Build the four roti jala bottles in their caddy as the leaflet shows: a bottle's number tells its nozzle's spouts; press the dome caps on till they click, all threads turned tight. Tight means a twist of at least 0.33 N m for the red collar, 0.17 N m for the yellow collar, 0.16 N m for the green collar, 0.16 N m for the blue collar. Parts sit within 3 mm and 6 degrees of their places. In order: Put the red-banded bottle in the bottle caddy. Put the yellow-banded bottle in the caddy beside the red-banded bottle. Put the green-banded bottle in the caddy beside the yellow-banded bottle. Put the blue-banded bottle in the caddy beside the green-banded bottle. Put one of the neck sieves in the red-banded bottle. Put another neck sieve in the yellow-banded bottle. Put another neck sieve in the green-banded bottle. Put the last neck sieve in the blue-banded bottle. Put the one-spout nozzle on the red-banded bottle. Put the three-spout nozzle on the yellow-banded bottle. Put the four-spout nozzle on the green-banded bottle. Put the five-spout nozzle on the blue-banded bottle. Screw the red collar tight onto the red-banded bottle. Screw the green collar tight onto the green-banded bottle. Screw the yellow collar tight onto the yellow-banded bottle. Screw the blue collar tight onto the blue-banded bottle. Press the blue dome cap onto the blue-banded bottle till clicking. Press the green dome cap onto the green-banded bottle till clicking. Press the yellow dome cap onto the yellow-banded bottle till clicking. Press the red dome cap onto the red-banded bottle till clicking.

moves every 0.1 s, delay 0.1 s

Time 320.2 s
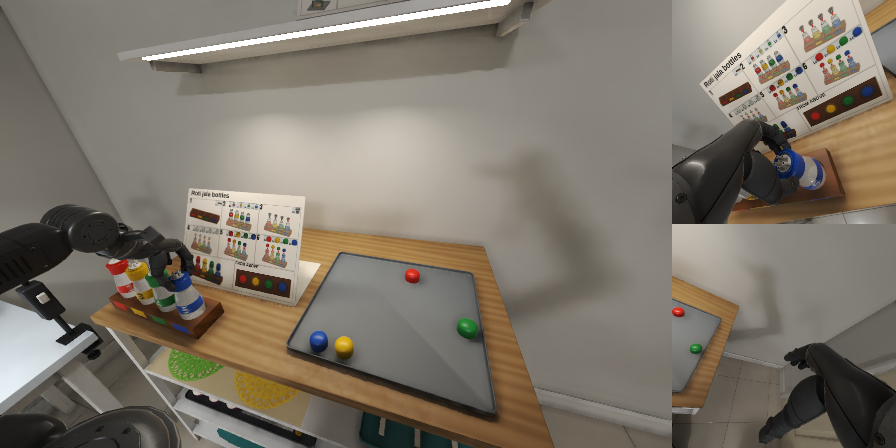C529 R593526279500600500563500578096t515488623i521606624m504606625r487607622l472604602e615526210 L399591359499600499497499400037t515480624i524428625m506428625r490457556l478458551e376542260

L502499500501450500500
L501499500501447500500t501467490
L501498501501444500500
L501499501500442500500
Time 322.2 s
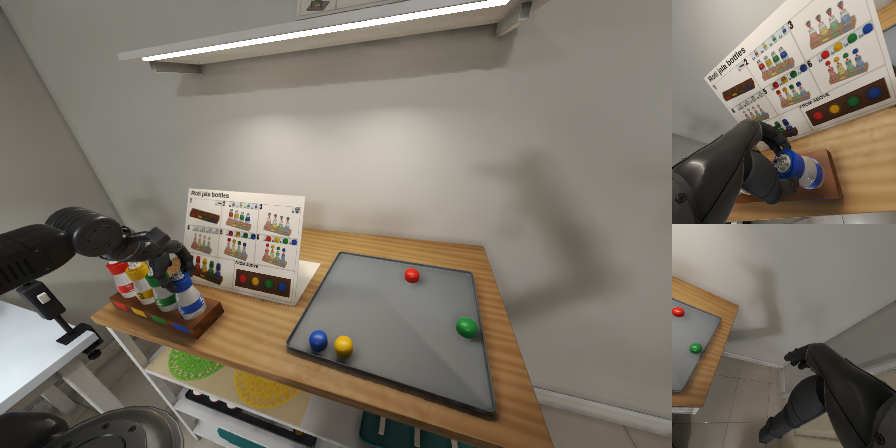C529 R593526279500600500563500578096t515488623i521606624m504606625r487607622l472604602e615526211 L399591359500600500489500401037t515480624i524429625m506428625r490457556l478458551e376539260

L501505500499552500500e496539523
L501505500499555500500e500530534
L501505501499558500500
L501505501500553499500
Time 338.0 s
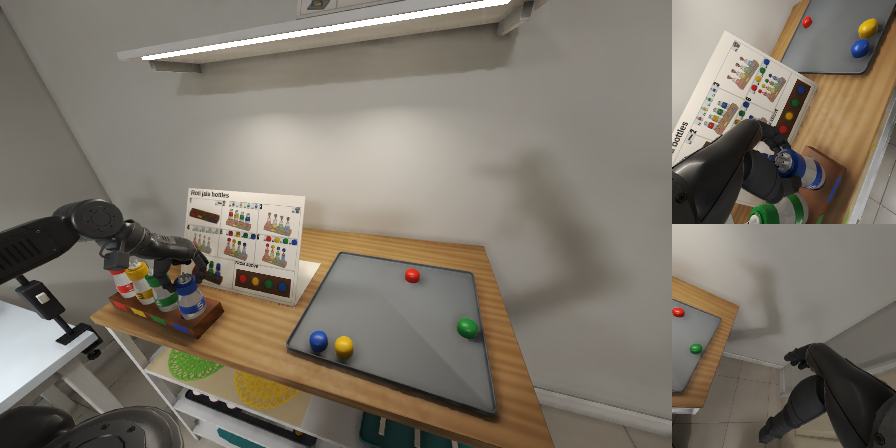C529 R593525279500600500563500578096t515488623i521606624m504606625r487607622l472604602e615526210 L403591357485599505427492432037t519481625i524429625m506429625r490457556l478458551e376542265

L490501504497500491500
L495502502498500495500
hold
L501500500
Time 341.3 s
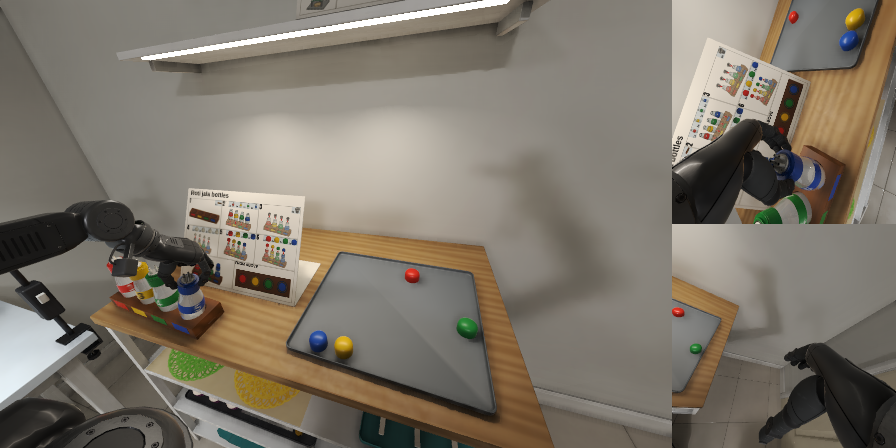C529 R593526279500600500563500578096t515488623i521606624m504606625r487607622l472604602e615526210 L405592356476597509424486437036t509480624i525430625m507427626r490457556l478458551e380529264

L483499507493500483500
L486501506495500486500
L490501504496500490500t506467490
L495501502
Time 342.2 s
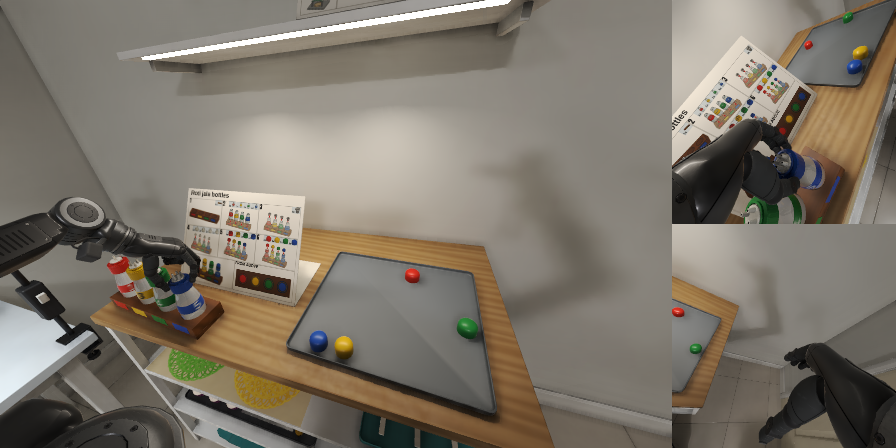C529 R593526278500600500563500578096t515488623i521606624m504606625r487607622l472604602e615526210 L399592359500600500422500437037t516481624i525429625m506429625r490457556l478458551e377541269

Lt500496500i500502500m500502500
L501498500t500501500i500499500m500499500
Lt500501500i500498500m500498500
Lt500501500i500498500m500498500
L501497500t500502500i500498500m500498500
L501487499t500505500i500493500m500493500r500502502l500501502
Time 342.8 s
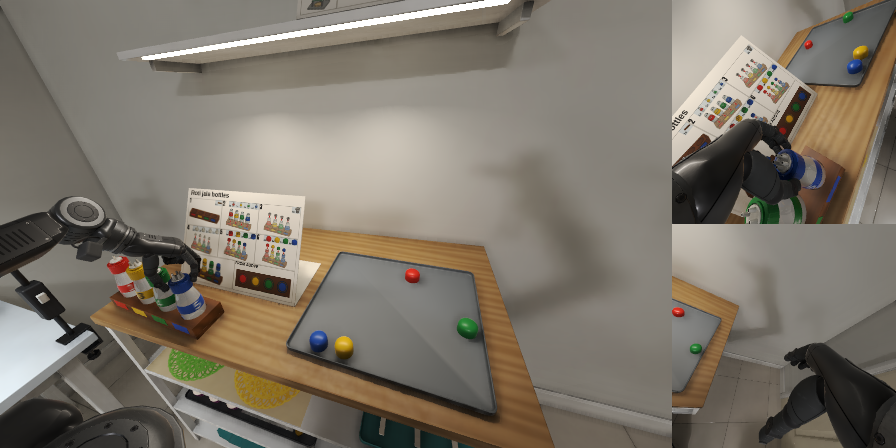C529 R593526279500600500563500578096t515488623i521606624m504606625r487607622l472604602e615526210 L399592359500600500422499437043t516484625i525426626m506426626r490457556l478458551e377541269

L502475499t499501500i499497500m500497500r500502504l500501504
L507461498t499504500i499494500m500494500r500503504l500501503
L516455496500501500500r500501506l501501505
L533466491500503500500t500502500l500500503
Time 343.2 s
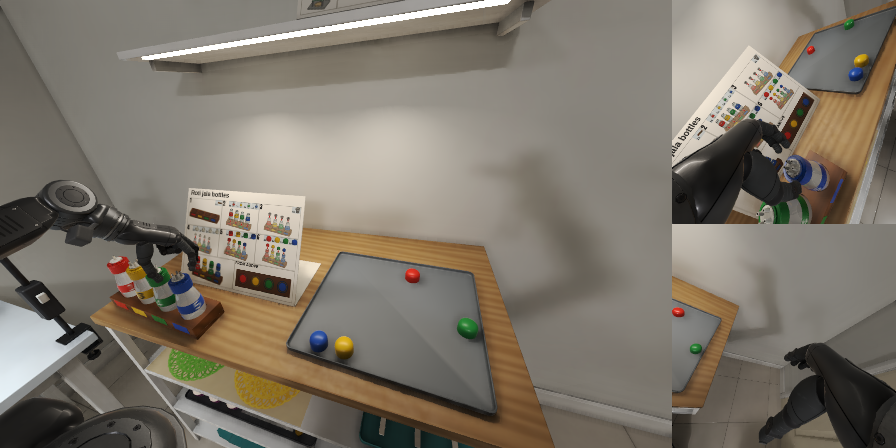C529 R593526278500600500563500578096t515488623i521606624m504606625r487607622l472604602e615526210 L400582358500600500422500437053t515488625i524420626m506420626r490460560l478460554e377539269

L549486487499504500500l500500503e503488496
L559501484500504500500r500500502e503490496
L561505484500504500500r500500502l501500501e503491499
L562506484500505499500r500500502l501500501e502494503
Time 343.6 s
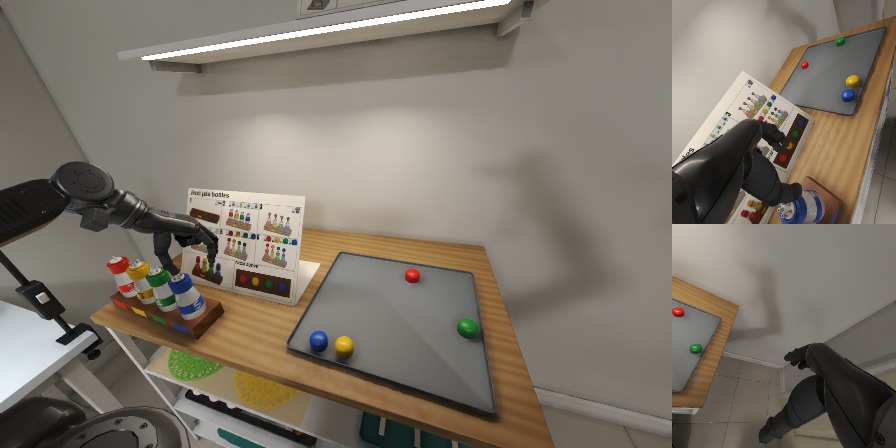C529 R593526278500600500563500578096t515488623i521606624m504606625r487607622l472604602e615526210 L418577354499600500419499441056t515489625i524418626m506418626r490460565l478460558e378534268

L561506484500505499500
L562506483500505499500l500501501
L562506483500505500500
L561506483500505500500
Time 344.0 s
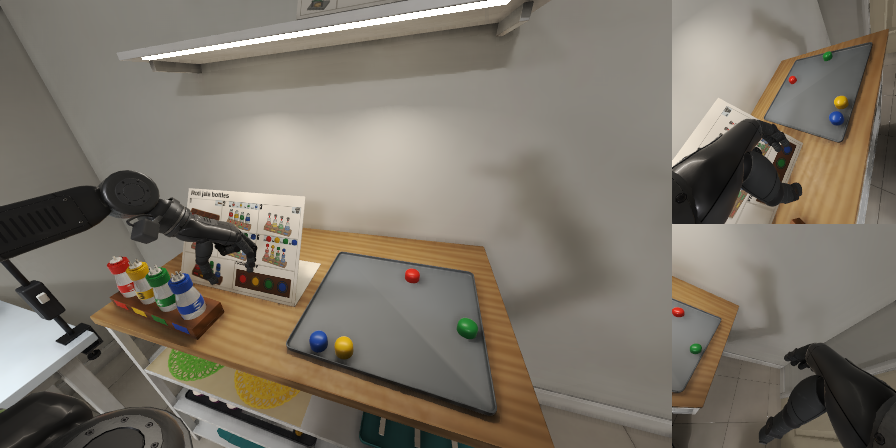C529 R593526279500600500563500578096t515488623i521606624m504606625r487607622l472604602e615526210 L441579348499600500416499446056t515489625i524418626m506418626r490460566l478461559e379532271

L561507484500504499500
L560512484500504499500e512492531
L558518485500504499500
L551529486500504499500
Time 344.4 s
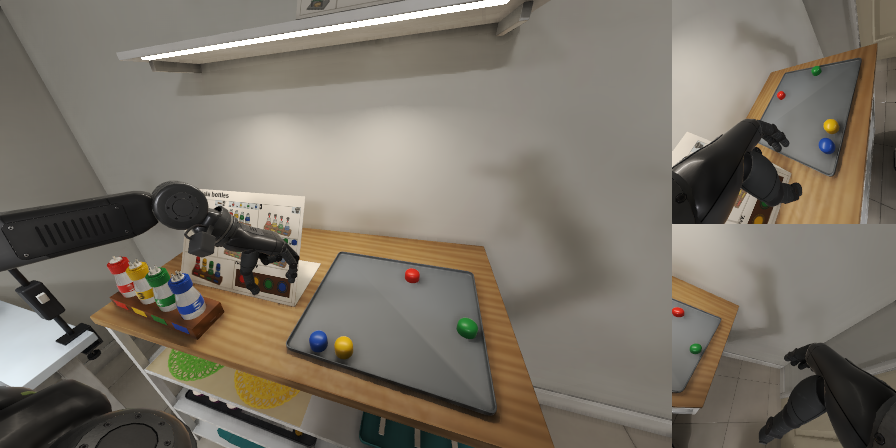C529 R593526279500600500563500578096t515488623i521606624m504606625r487607622l472604602e615526210 L464583342499600499413499451056t515489625i524418626m506418626r490460566l478461560e383529281

L543539488500503499500
L531548491500503499500
L520551494
L510544497
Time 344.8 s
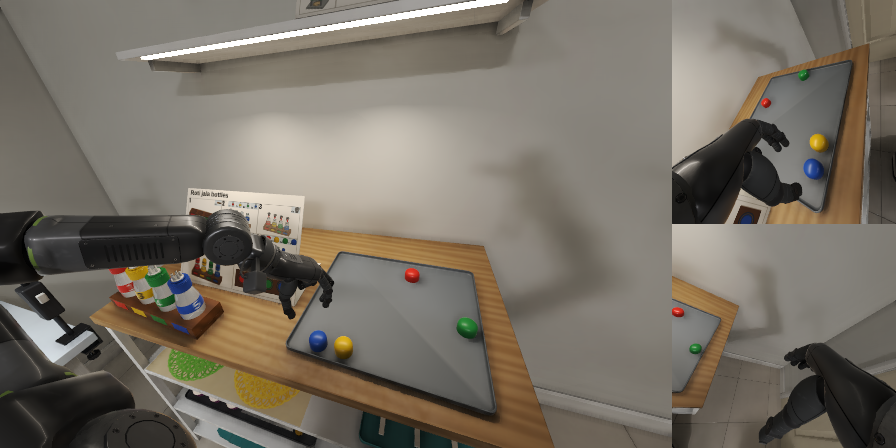C529 R593525279500600500563500578096t515488623i521606624m504606625r487607622l472604602e615526210 L479599338500600499411499455056t515489625i524418626m506418626r490460566l478461560e388529295

L504533498501500500500
L501516499
L500506499
hold
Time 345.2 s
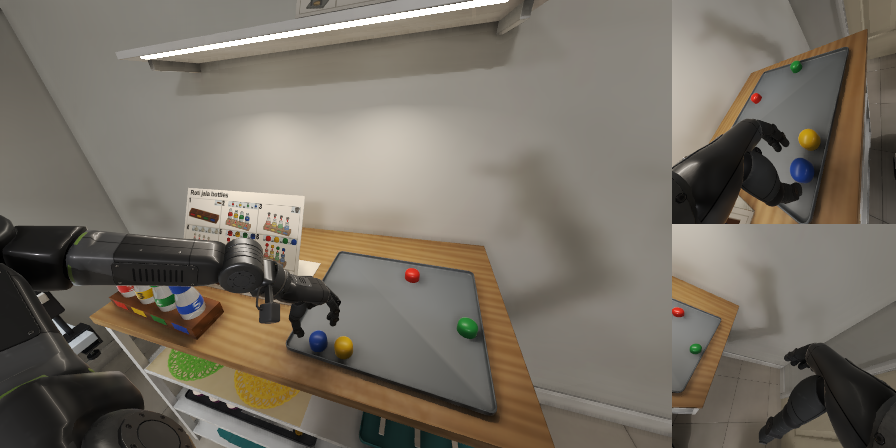C529 R593525279500600500563500578096t515488623i521606624m504606625r487607622l472604602e615526210 L480610337500600500410500456056t515489625i524418626m506418626r490460566l478461560e390534302

L500499499
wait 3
L500499499
hold
hold
L500499499
hold
hold
L500510499
L500520499
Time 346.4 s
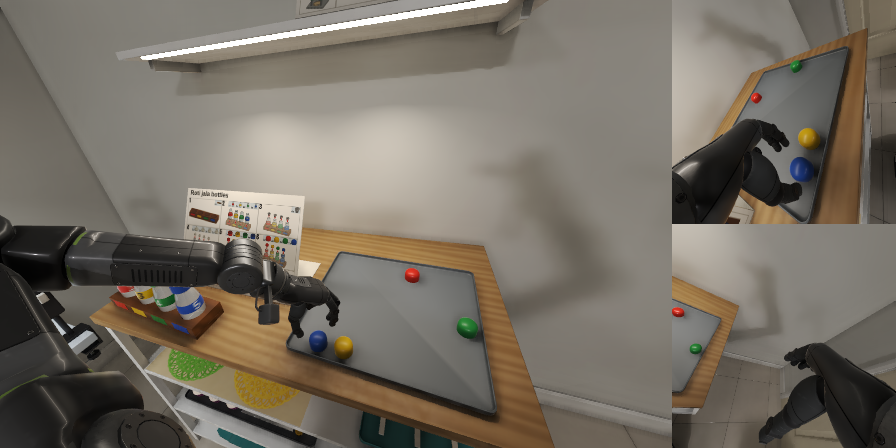C529 R593526279500600500563500578096t515488623i521606624m504606625r487607622l472604602e615526210 L480610337500600500410500456056t515489625i524418626m506418626r490460566l478461560e390534302

L500529499
L501526499
L501518499
hold
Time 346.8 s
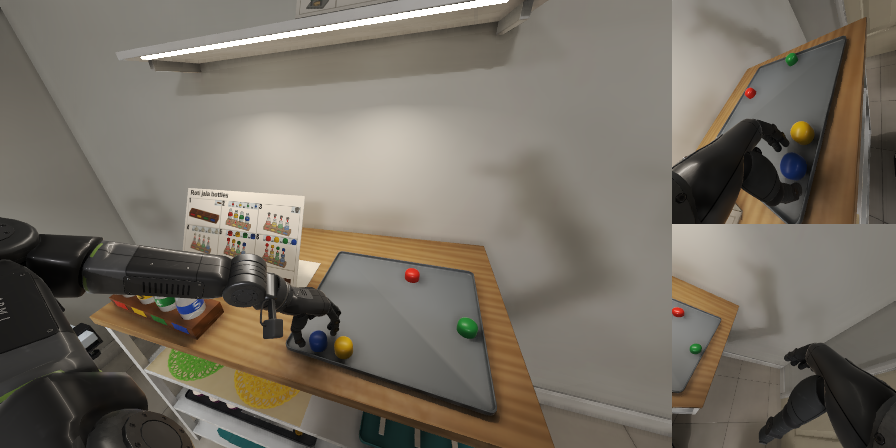C529 R593526279500600500563500578096t515488623i521606624m504606625r487607622l472604602e615526210 L480619337500600499410499456056t515489625i524418626m506418626r490460566l478461560e391538305

Lt500497500i500503500m500503500
Lt500492500i500508500m500509500
Lt500488500i500512500m500512500
Li500513500m500513500
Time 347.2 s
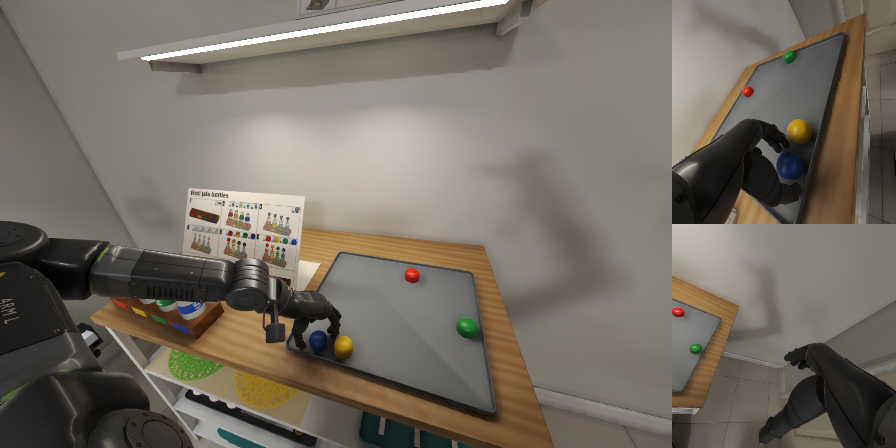C529 R593526279500600500563500578096t515488623i521606624m504606625r487607622l472604602e615526210 L480620337499600499410499456053t515489625i524422626m506421626r490460566l478461560e391539306

Li500512500m500512500
Lt501488500i500507500m500506500
Lt501499499i500503499m500502499
Lt501486497i499507497m500506497r500500499l501500499
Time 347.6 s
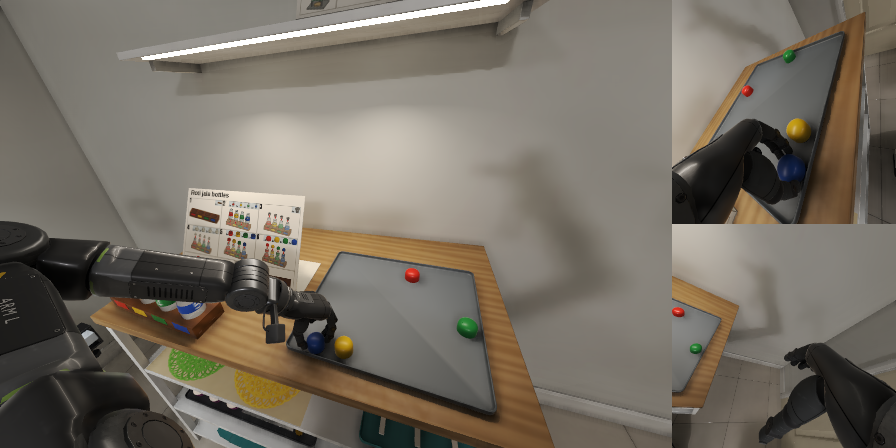C529 R593526279500600500563500578096t515488623i521606624m504606625r487607622l472604602e615526210 L480621337499600499410499456035t514485625i524435626m506435626r490460566l478461560e391540306

L500501500t502473494i498513496m500512495r500500497l501500497
Lt503464490i497516494m499515493
Li497516495m499515494r500500497l501500497
Lt503465490i497517494m499516493r500500497
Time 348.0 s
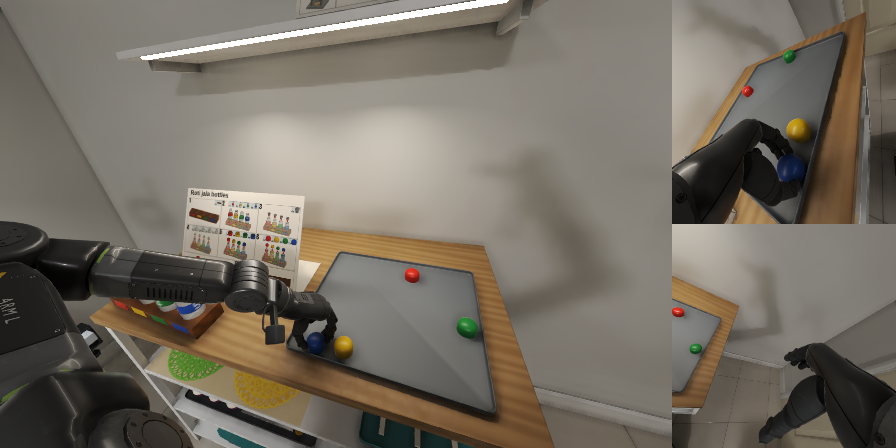C529 R593525279500600500563500578096t515488623i521606624m504606625r487607622l472604602e615526210 L480621337500600500410500456033t515484624i524436625m506436625r490460564l479461557e391539306

Ll501499498
Lr500500497l500500498
hold
Lm500516494r500499497l500500498
L500499500t501482497i498509498m500508497r500500499l500499499
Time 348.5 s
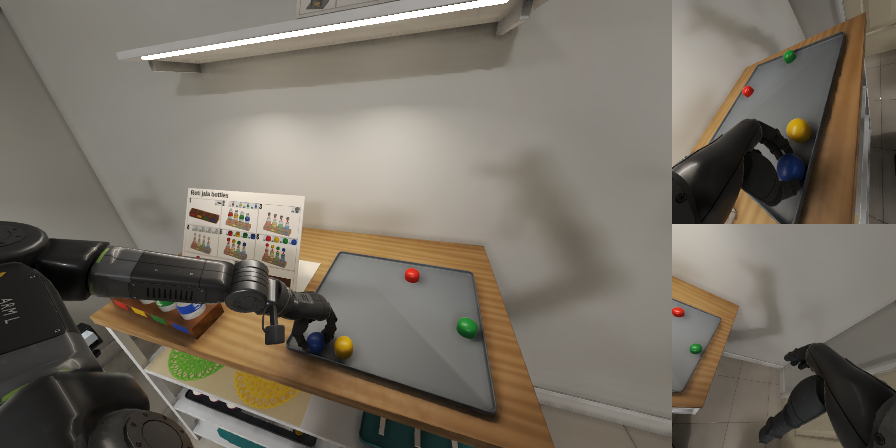C529 R593525279500600500563500578096t515488623i521606624m504606625r487607622l472604602e615526210 L480621337500600500410500456033t515483624i524436625m505436625r490460559l479461554e391539306

L500498500t499500500i500501500m500501500r500500501l500500501
Lt500501500i500499500m500499500
Lt500501500i500499500m500499500
L500494500t500501500i500498500m500498500r500500501
L501487500t500502500i500497500m500497500
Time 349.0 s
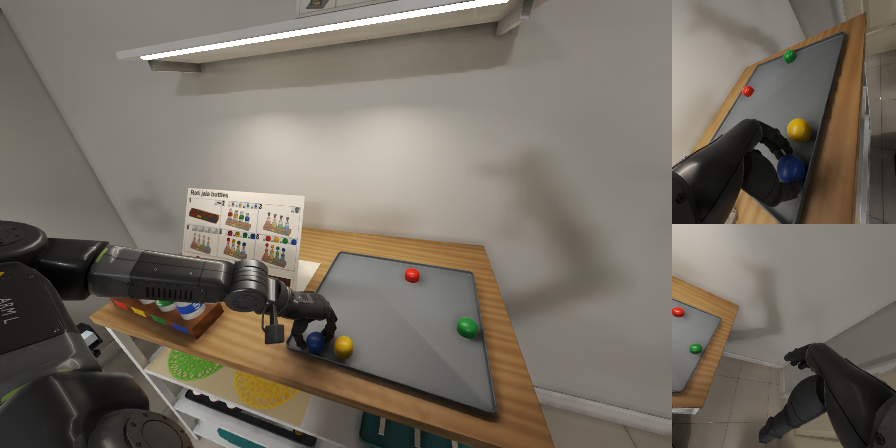C529 R593526279500600500563500578096t515488623i521606624m504606625r487607622l472604602e615526210 L480621337500600500410500456037t514486624i525434626m505434625r490460560l478461554e391539306

L501475499t501505500i500488500m500489500r500500502l501500502
L501465499t501508500i500483500m500484500r500499503l501501502
L500465499t501500500i499493500m501493500r500499503l501501502
L500475498t500501500i499495500m501495500r500500503l500500502
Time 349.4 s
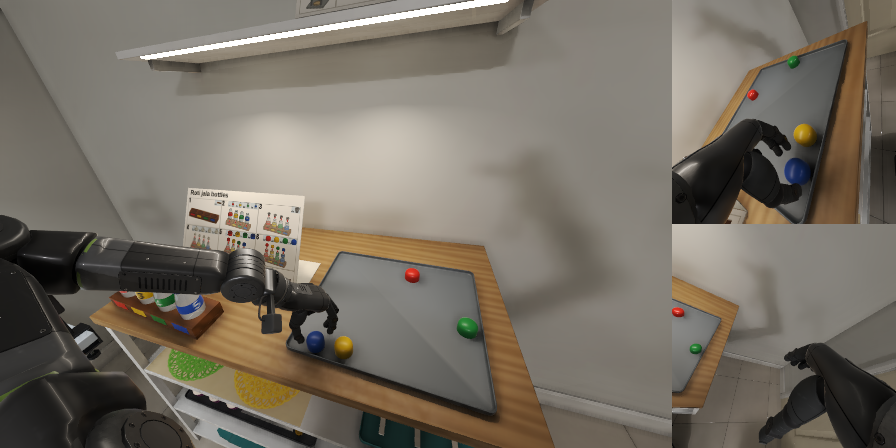C529 R593525279500600500563500578096t515488623i521606624m504606625r487607622l472604602e615526210 L480613337500600500410500455054t515491625i525423626m505423626r490460562l479461556e391535303

L500491498t500498500l500500502
L501505499t500498500r500500502
L501510500l500500502
hold
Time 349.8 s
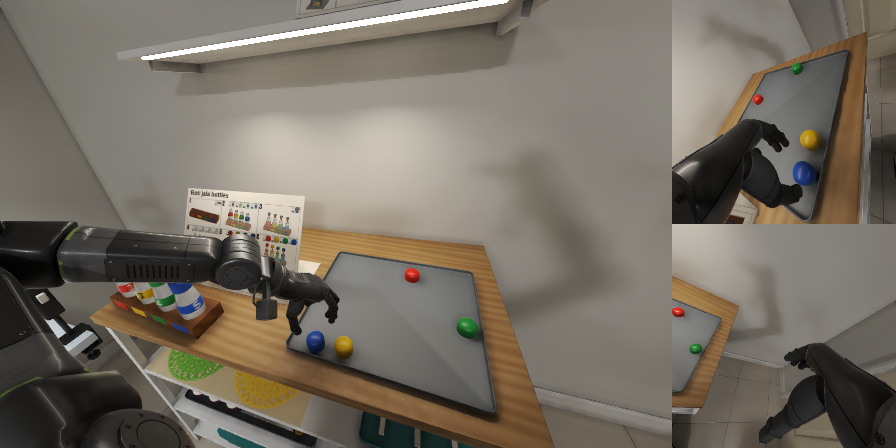C529 R593525279500600500563500578096t515488623i521606624m504606625r487607622l472604602e615526210 L480608337500600500410500456057t515491624i524418626m506418626r490460565l479461558e390532301

hold
hold
L498507498
L495514498
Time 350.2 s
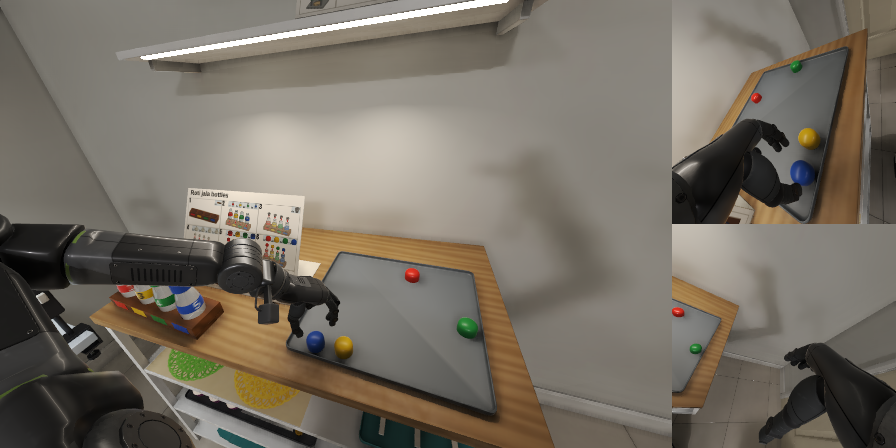C529 R593525279500600500563500578096t515488623i521606624m504606625r487607622l472604602e615526210 L480610337500600500410500456056t515489625i524418626m506418626r490460566l479461560e390533302

L496520498
L498520499501500499500
L500520499
L500518499
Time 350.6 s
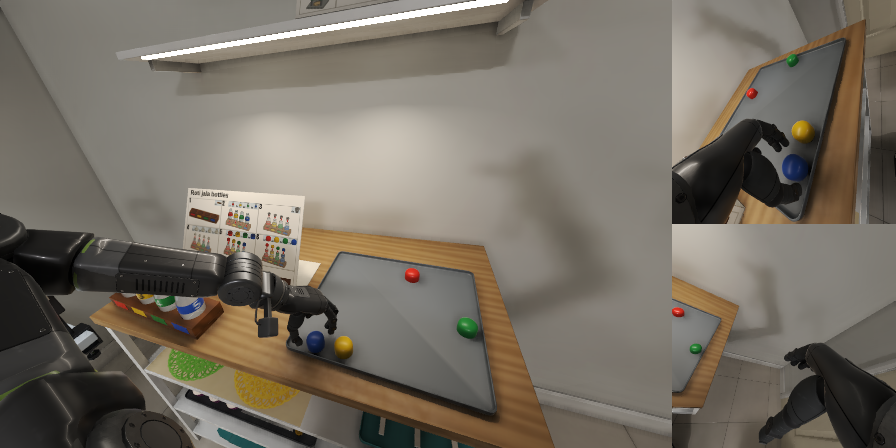C529 R593525279500600500563500578096t515488623i521606624m504606625r487607622l472604602e615526210 L479618337500600500410500456056t515489625i524418626m506418626r490460566l479461560e391534303

L501511499
hold
Lt500494500i500505500m500506500
Lt501489500i500510499m500512499
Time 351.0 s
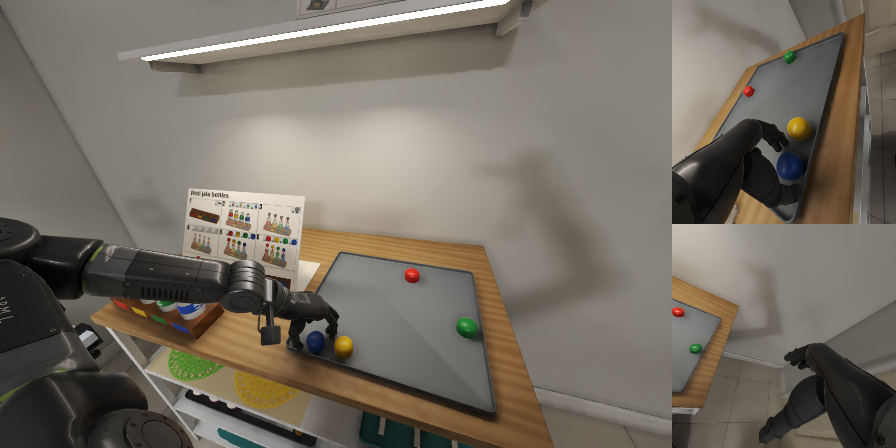C529 R593526279500600500563500578096t515488623i521606624m504606625r487607622l472604602e615526210 L479620337500600500410500456057t514490624i524418626m506418626r490460566l479461560e391537305

Lt501488500i500512499m500512499
Lt501488500i500513500m500512500
Lt501488500i500511500m500509500
Lt501488500i500505500m500504500
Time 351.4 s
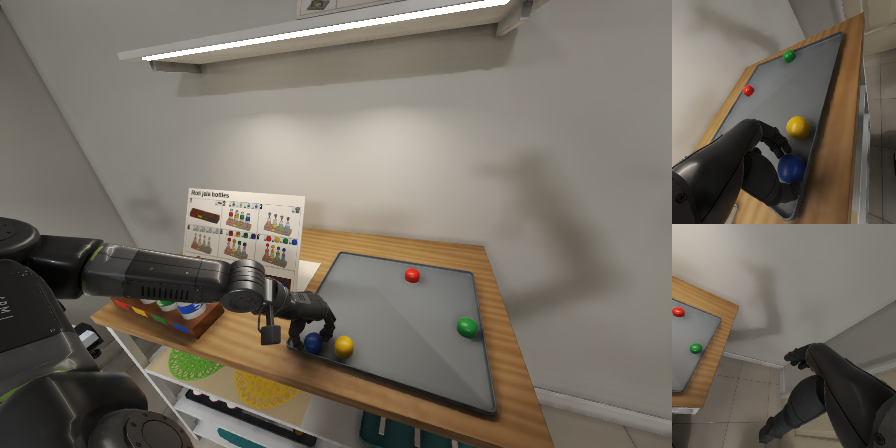C529 R593526279500600500563500578096t515488623i521606624m504606625r487607622l472604602e615526210 L479620337499600500410499456039t514487625i524433626m506434625r490460566l479461560e391537305

Lt501493499i500502499m500502499
Lt502480497i499507498m500507497r500500498l500499498
Lt503468493i498512496m499512495r500500497l501500497
Lt504463490i498513495m499513494l501500497
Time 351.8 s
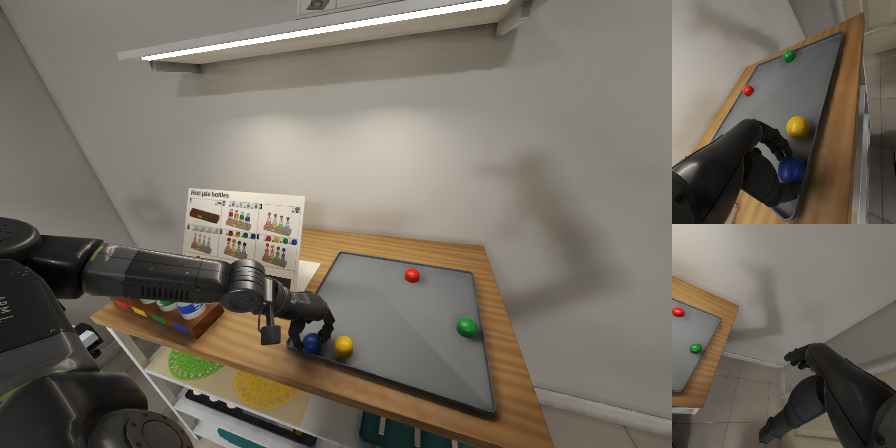C529 R593526279500600500563500578096t515488623i521606624m504606625r487607622l472604602e615526210 L479620337499600500410499456035t514487624i524438625m506437624r490460565l479461558e391537305

Lt504463490i498514495m499514494r500500497l501500497
Lt504463490i498515495r500500497
Lm500515494l500500498
Lr499500497l500500498
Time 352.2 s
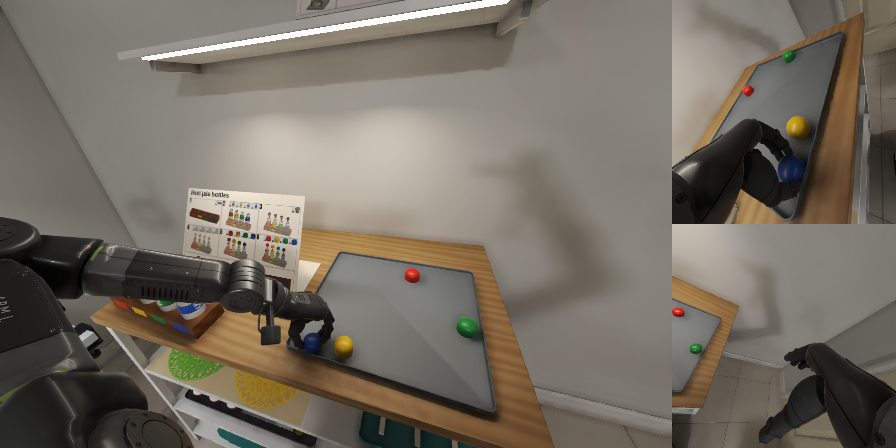C529 R593525279500600500563500578096t515488623i521606624m504606625r487607622l472604602e615526210 L479620337499600500410499456033t514485624i524438625m506437625r491460561l479461555e391537305

hold
Lt502473494i498512496m499512495r500500498l500500499
L501501501t501490499i499504499m499504499r500500501
L500499501t500501500i500499500m500499500l500500501
Lt500501500i500499500m500499500
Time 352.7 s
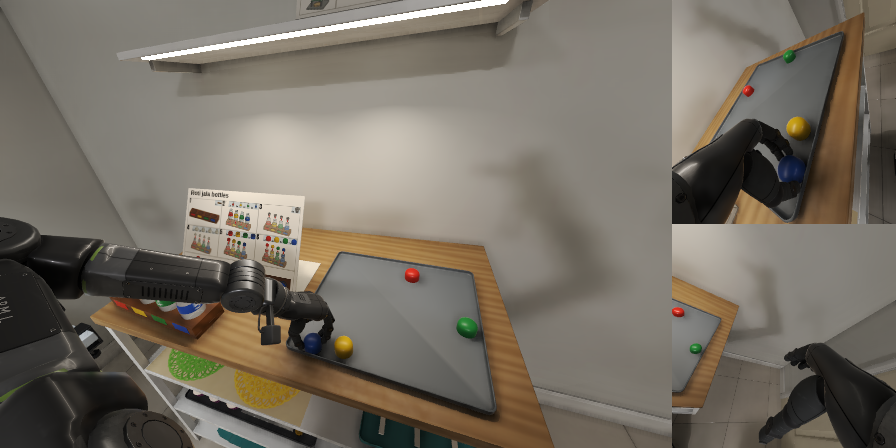C529 R593525279500600500563500578096t515488623i521606624m504606625r487607622l472604602e615526210 L479620337500600500410500456034t514486624i524437625m506436625r490460559l479461553e391537305

L500497500t500501500i500498500m500498500r500500501
L500487499t500502500i500498500m500498500
L500475500t500504500i500496500m500496500
L500463500500504500500t500504500i500488500m500489500r500500502l501500502
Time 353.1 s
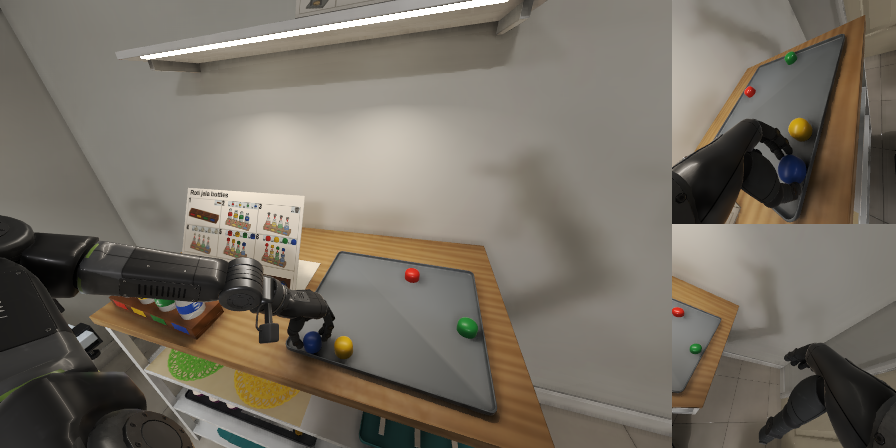C529 R593525278500600500563500578096t515488623i521606624m504606625r487607622l472604602e615526210 L479618337500600500410501455040t514488624i525434625m506433625r490460560l478461554e391536304

L501460499500509501500t501500500i499489500l500500503
L501469499500515500500t501496500m500493500r500500502l500500503
L501484499500519500500t500494500r500500502l500500503
L501494499499521500500t500495500r500500502
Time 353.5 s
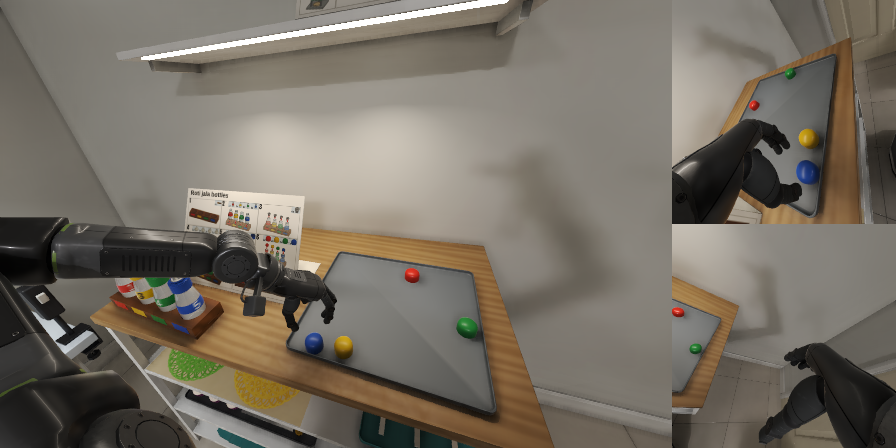C529 R593525279500600500563500578096t515488623i521606624m504606625r487607622l472604602e614526210 L478605337500600501405500468051t515488624i524423625m506423625r490460563l478461557e390530299

L501497500500522500500r500500502
L501496500500522500500r500500502
L500496499500522500500
L500496499500522500500l500500501
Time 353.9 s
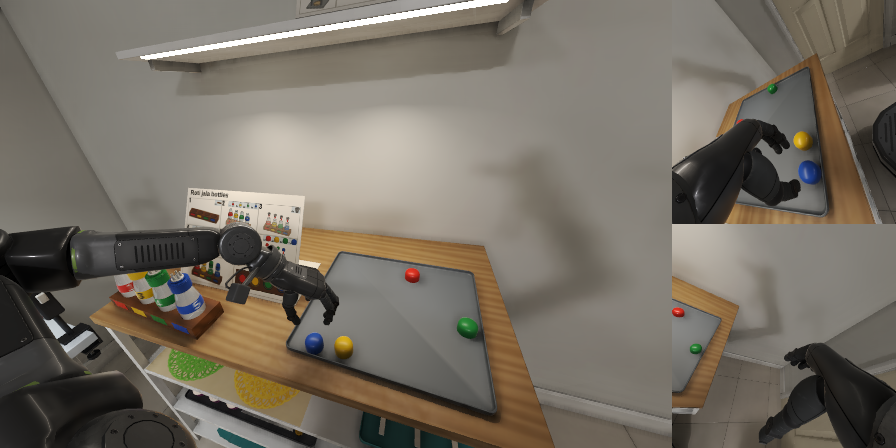C529 R593525279500600500563500578096t515488623i521606624m504606625r487607622l472604602e615526210 L479604337500600500400500496047t515485624i524422625m506422626r490460565l478461559e388538302

L500497499500521500500
L501501499500520500500
L501507499500519500500
L501515499500513500500
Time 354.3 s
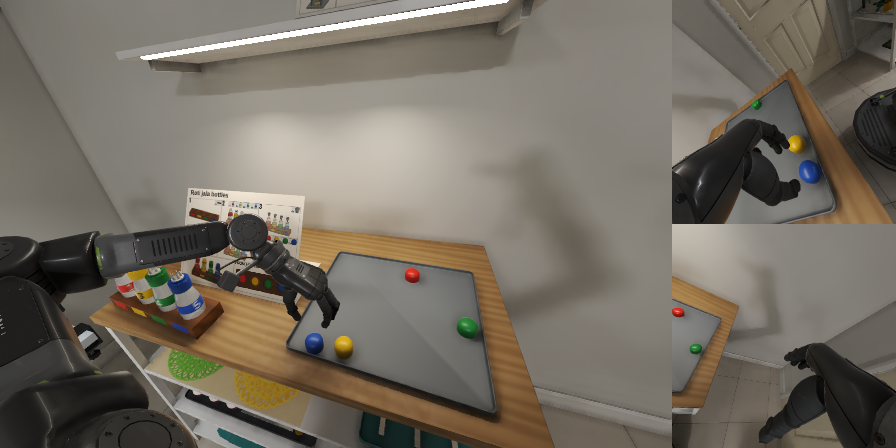C529 R593525279500600500563500578096t515488623i521606624m504606625r487607622l472604602e615526210 L479604337501600500403501523047t515485624i524422625m506422626r490460566l478461560e389546306

L500519499
L500515499
hold
hold
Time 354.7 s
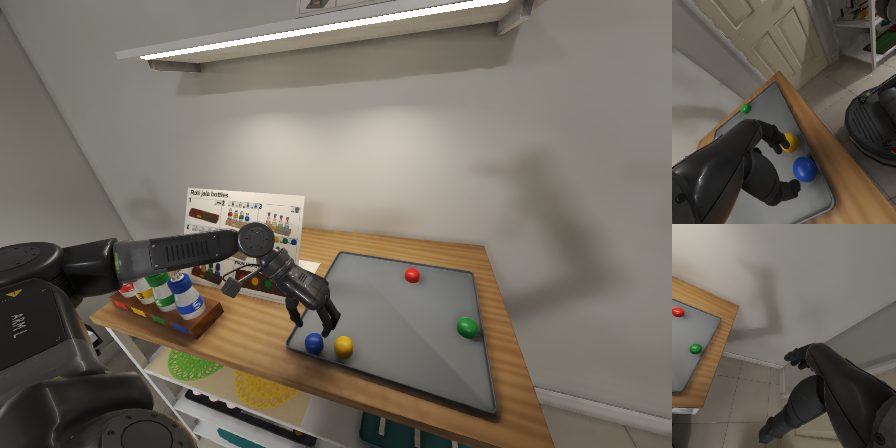C529 R593525279500600500563500578096t515488623i521606624m504606625r487607622l472604602e615526210 L479610337501600500405501531047t515485624i524422625m506422626r490460566l478461560e391550309

hold
L499506497500500501500
L498513495
L498519495
L499520497
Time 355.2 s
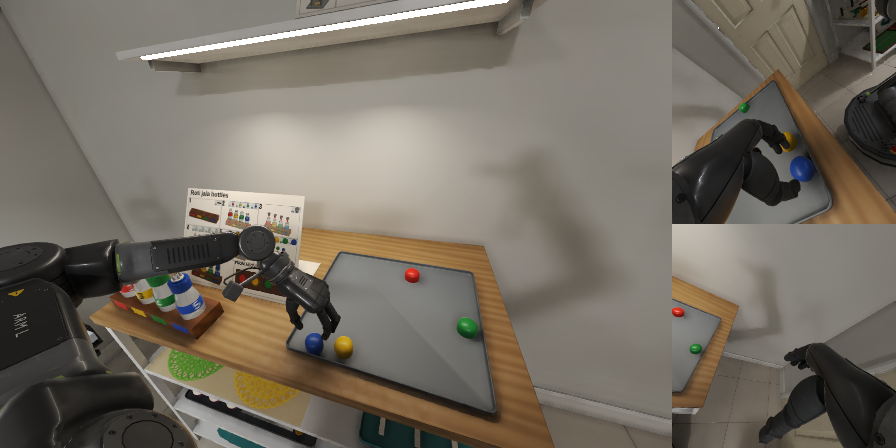C529 R593525279500600500563500578096t515488623i521606624m504606625r487607622l472604602e615526210 L478612336500600500405500531047t515485624i524422625m506422626r490460566l478461560e391550309

L500519498
L500517499
L500510499
hold
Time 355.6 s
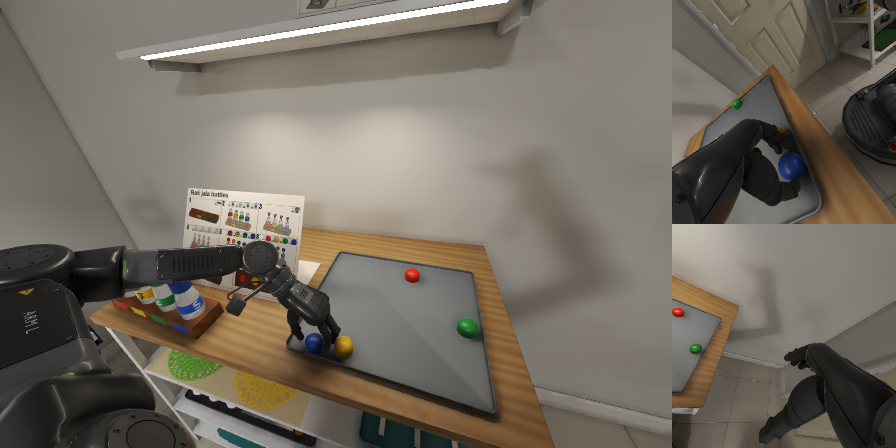C529 R593525279500600500563500578096t515488623i521606624m504606625r487607622l472604602e615526210 L478620336500600500405500531047t515485624i524422625m506422625r490460566l478461560e391551310

Lt500495500i500506500m500505500
Lt500489500i500511500m500511500
Lt500488500i500512500m500511500
Lt500496500i500505500m500504501
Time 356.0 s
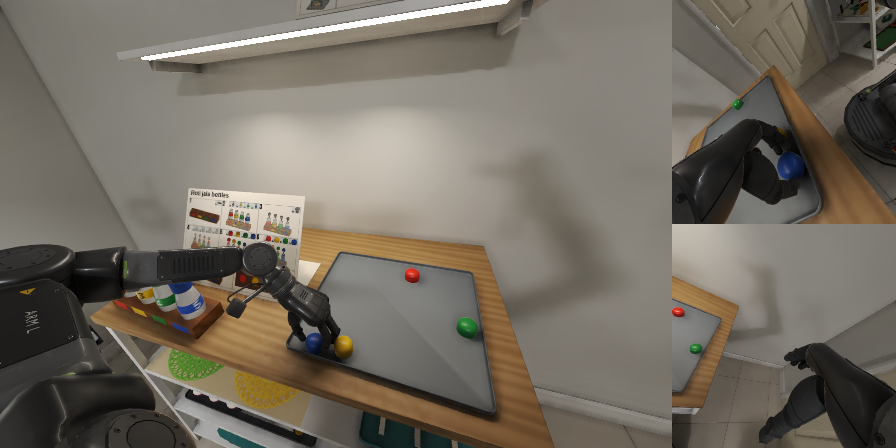C529 R593526279500600500563500578096t515488623i521606624m504606625r487607622l472604602e615526210 L478620336502600500405501531037t515480624i524428626m506428625r490460566l478461560e391551310

Lt501487497i499504498m500502498r500499499l501500499
Lt502475493i498509497m499507497r500500497l501500497
Lt503466488i498514495m499512495
Li498515496r500500497l501500497
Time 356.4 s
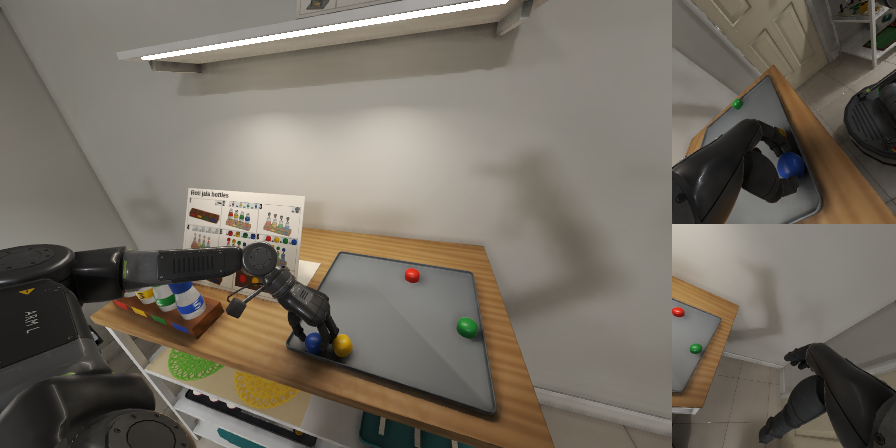C529 R593526279500600500563500578096t515488623i521606624m504606625r487607622l472604602e615526210 L478620336501600500405501531034t515479624i524430625m506429624r490460565l479461558e391551310

Lt503468489i498518495m500515495r500500497
Lr500500497l500500498
Lr500500497l500500498
hold
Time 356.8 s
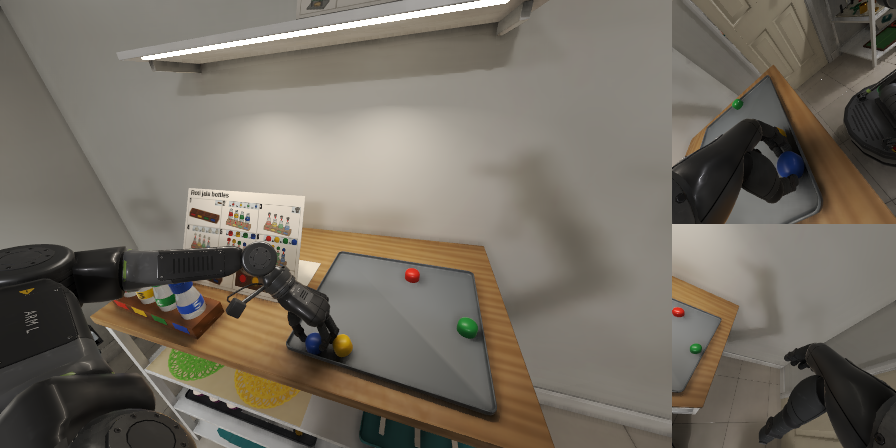C529 R593525279500600500563500578096t515488623i521606624m504606625r487607622l472604602e615526210 L478620336502600500405501531033t515478624i524430625m506429624r491460561l479461555e391551310

Lr500499497l500499498
Lt502475493i498513497m500511497r500499498
Lt500491498i499504499m500504499r500500501l501500500
Lt500501500i500499500m500499500l500501501
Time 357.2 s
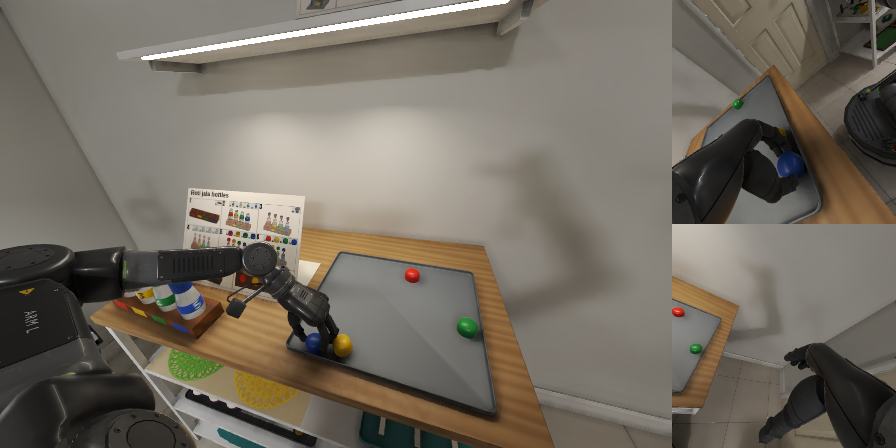C529 R593525279500600500563500578096t515488623i521606624m504606625r487607622l472604602e615526210 L478620336502600500405501531033t515478624i524430625m506429625r491459558l479460553e391551310

Lt500501500i500499500
Lt500501500i500498500m500498500l500500501
Lt500501500i500498500m500497500
Lt500502500i500497500m500495501
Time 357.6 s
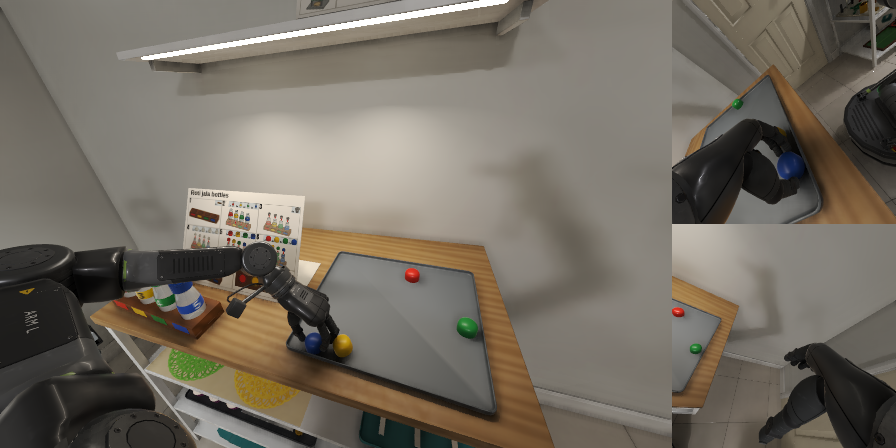C529 R593525279500600500563500578096t515488623i521606624m504606625r487607622l472604602e615526210 L478620336501600500405501531038t515481624i524428625m506429624r491460559l479461554e391551310

Lm500495501
Lm500495501
Lm500496501
L500504499
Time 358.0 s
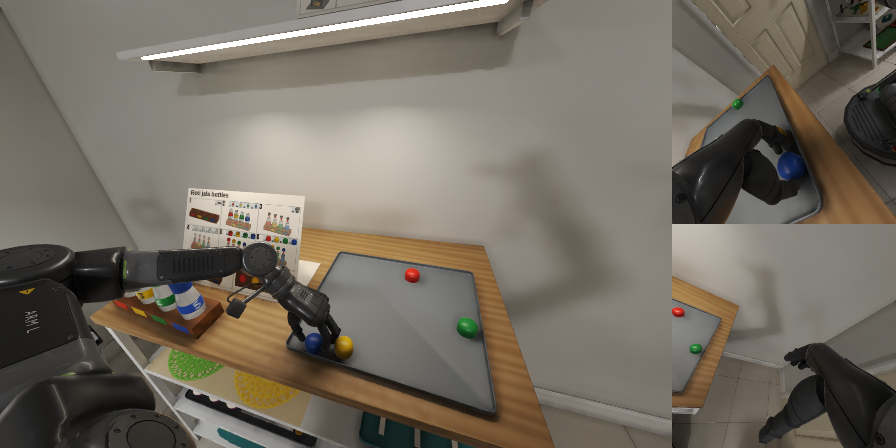C529 R593525279500600500563500578096t515488623i521606624m504606625r487607622l472604602e615526210 L478620336501600500405501531043t515483624i524426625m507423624r491460560l479460554e391551310

hold
Lt500496500i500503500m500500501r499500507l500500505
Lt500491500i500509500m500506501
Lt500488500i500512500m500510501l500500504
Lt500501500i499500500m500511501
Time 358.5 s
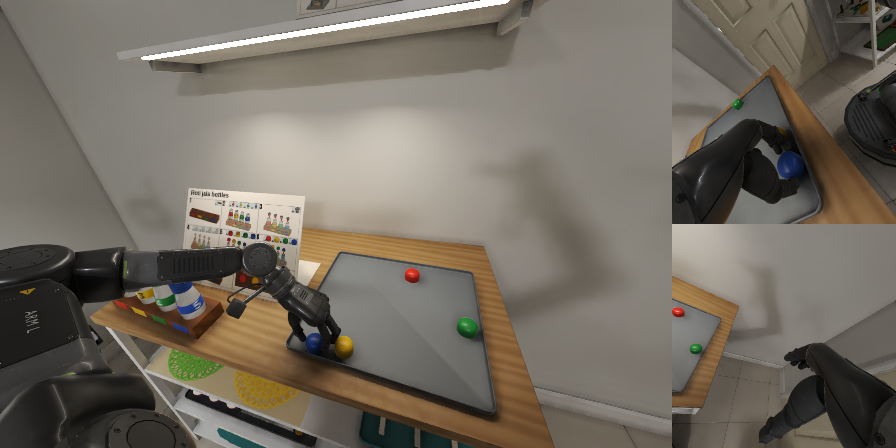C529 R593525279500600500563500578096t515488623i521606624m504606625r487607622l472604602e615526210 L478620336502600500405502531038t515480625i524429626m507424625r490460565l479461558e392551310

Lt501497499i499504499m500501500
Lt502482496i498508498m500500499r500500498l501500499
Lt502469491i498514496m499504497r500500497l501500497
Lt503462487i498518494m499510496
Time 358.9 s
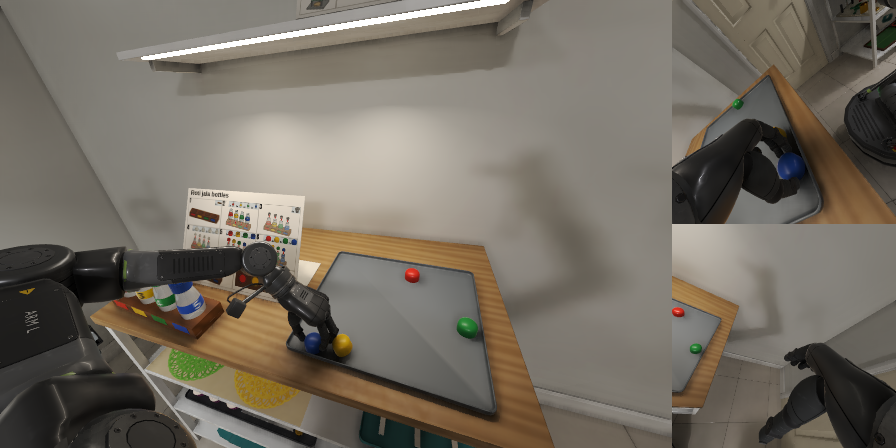C529 R593525279500600500563500578096t515488623i521606624m504606625r487607622l472604602e615526210 L478620336502600500405502531035t515481625i524431626m507430625r490460566l479461559e392551310

Lt503464488i498519494m499511496r500500497l501500497
Lt504466488m500512496r500500497
Lr500500497l500500498
Lr500500497l500500498
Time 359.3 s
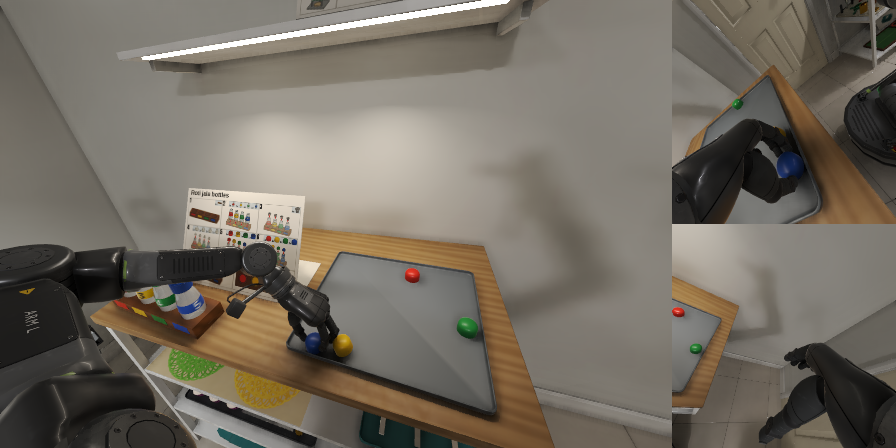C529 R593525279500600500563500578096t515488623i521606624m504606625r487607622l472604602e615526210 L478620336502600500405501531033t514478624i525431626m506430624r490460562l479461556e392551310

hold
Lt505466488r500499497l500499498
Lt502482496i498510498m500506499r500500499l500500499
Lt499500500i500501500m500499500r500500501l500500501
Lt500501500i500499500
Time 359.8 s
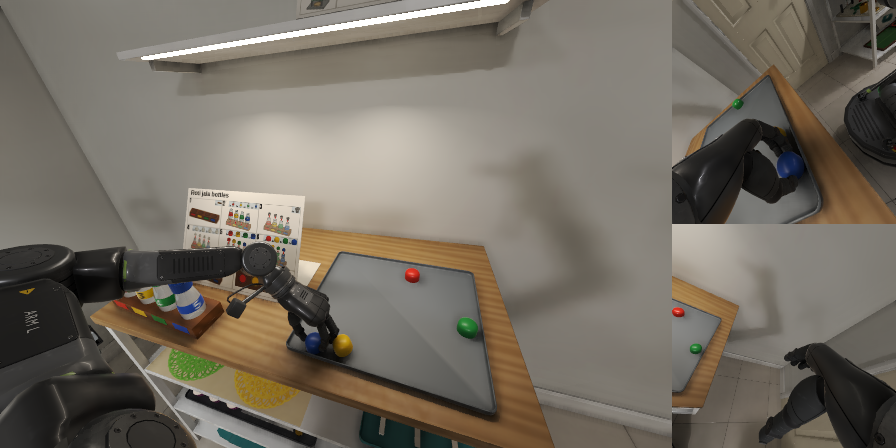C529 R593525279500600500563500578096t515488623i521606624m504606625r487607622l472604602e615526210 L478620336502600500405501531033t514478624i525431626m507430624r490460558l478460553e392551310

Lt500501500i500498500m500498500
Lt500500499i500497500m500497501
Lt500501500i500497500m500496501
Lt501503500i500494500m500491502r500500502l500500502
